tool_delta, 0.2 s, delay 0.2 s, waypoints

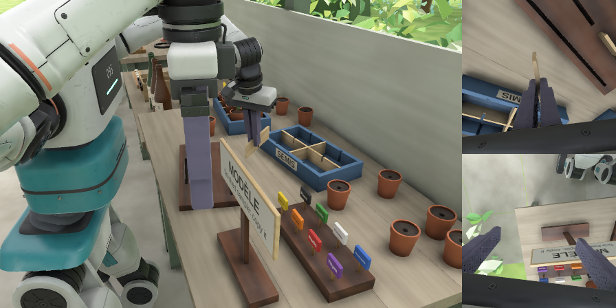R -43 240 396, 0 100 0, -8 0 100, 128. L 56 444 875, 10 98 18, -86 -1 50, 5. Base. Camera 563, -1 49 87, 100 2 0

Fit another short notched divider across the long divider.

R500500500 L444413512508499534495 B500500500
